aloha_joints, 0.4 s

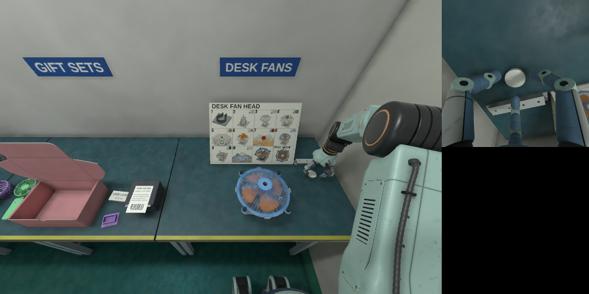R joints 25 43 85 5 45 -71, 499 -247 45, 0 0 -100, 74 68 0, 56, tips 0 -36 146, 31 18 147, -31 18 147. Torso joints 261. Base. Camera 52 210 708, 67 0 -74, 0 -100 0
[0.440, 0.743, 1.479, 0.090, 0.785, -1.242, 0.39, 0.000, -0.036, 0.146, 0.031, 0.018, 0.147, -0.031, 0.018, 0.147, 0.261, 0.000, 0.000, 0.000]

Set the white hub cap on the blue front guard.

[0.437, 0.787, 1.473, 0.093, 0.747, -1.238, 0.40, 0.000, -0.036, 0.146, 0.032, 0.018, 0.147, -0.031, 0.018, 0.147, 0.261, 0.000, 0.000, 0.000]
